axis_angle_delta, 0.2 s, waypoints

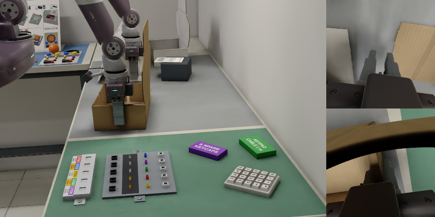R 462 -143 35, 0 0 -100, 0 -100 0, 13. L 467 280 48, 0 0 -100, -1 -100 0, 20. Base. Camera 644 -1332 513, -4 94 -35, 100 3 -4

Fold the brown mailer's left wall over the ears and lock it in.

right position: 0.0 0.0 -0.2; rotation: -0.22 -0.63 0.74 0.2; gripper: 0.0
left position: -0.5 -0.2 -2.1
